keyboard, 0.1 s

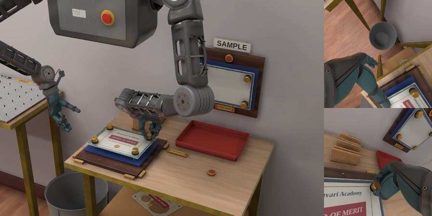R -39 952 1534, 1 100 0, 83 0 56, 13, tips 14 33 124, 24 62 125, 6 59 124, -10 43 56. L -360 931 1618, 78 50 -37, 45 -87 -21, 96, tips 15 12 123, 24 -106 124, 6 -106 125, -10 -41 66. Base. Camera 1025, 1 47 88, 100 -1 0

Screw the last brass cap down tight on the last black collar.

R> d1 s1 e5 x13
